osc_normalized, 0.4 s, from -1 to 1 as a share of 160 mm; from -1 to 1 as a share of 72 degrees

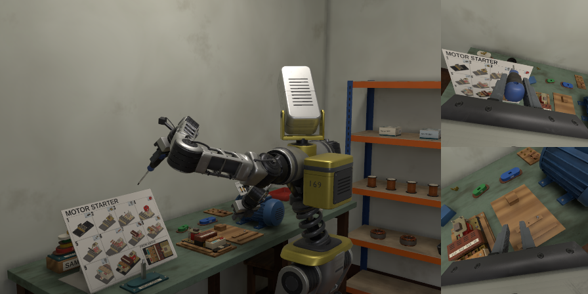R 437 -129 112, 69 -26 -67, -35 -94 0, 22. L 483 290 423, 79 0 -61, 0 -100 0, 32. Base. Camera -831 1449 717, 65 -75 -14, -76 -65 0

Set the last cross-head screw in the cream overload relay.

[0.030, -0.384, -0.125, -0.015, -0.046, -0.110, 0.59, 0.000, 0.000, 0.000, 0.000, 0.000, 0.000, 0.59, 0.000, 0.000, 0.000]
